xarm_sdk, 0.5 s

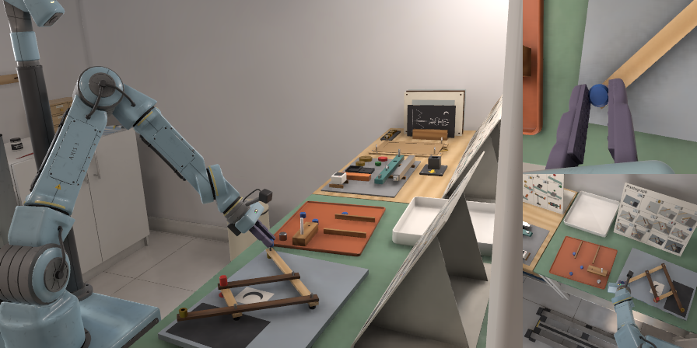R 370 407 61, 66 15 -74, 21 -98 -1, 17. Base. Camera 883 -579 559, -44 85 -28, 89 44 -7
arm.set_servo_cartesian([369.6, 407.4, 60.6, -179.6, -42.4, 11.9])
arm.set_gripper_position(197)
base.move(0.0, 0.0, 0.0)

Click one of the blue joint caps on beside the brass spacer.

arm.set_servo_cartesian([369.6, 407.3, 51.6, -179.6, -42.4, 11.8])
arm.set_gripper_position(113)
base.move(0.0, 0.1, 0.0)
